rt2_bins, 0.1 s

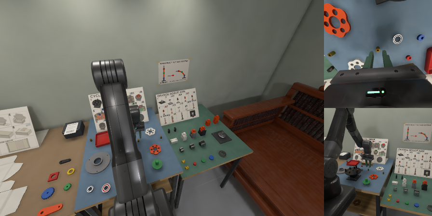R 544 -69 52, 0 0 -100, 17 98 0, 26. Base. Camera -85 -30 740, 76 -27 -58, -33 -94 0

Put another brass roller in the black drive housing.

0 127 128 123 127 128 128 196 128 128 128
